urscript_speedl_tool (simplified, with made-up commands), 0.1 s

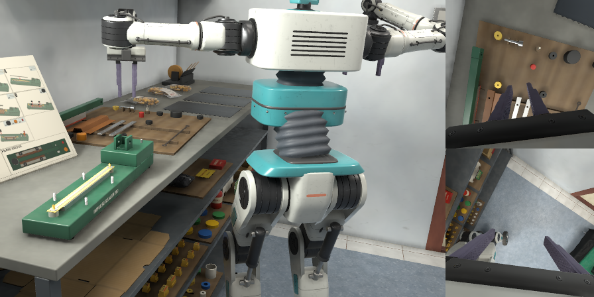R 566 230 1819, 0 100 0, 99 0 11, 128. L -325 323 1605, 0 100 1, 98 0 18, 37. Base. Camera 428, 2 30 95, 100 -5 0

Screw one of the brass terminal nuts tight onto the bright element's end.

right: speedl(in_tool([0.000, 0.000, 0.000, 0.00, 0.00, 0.00]), a=5)
right: rq_move(0)
left: speedl(in_tool([0.026, -0.011, -0.025, 0.00, 0.00, -0.31]), a=5)
left: rq_move(182)
set_base([0.000, 0.000, 0.00])
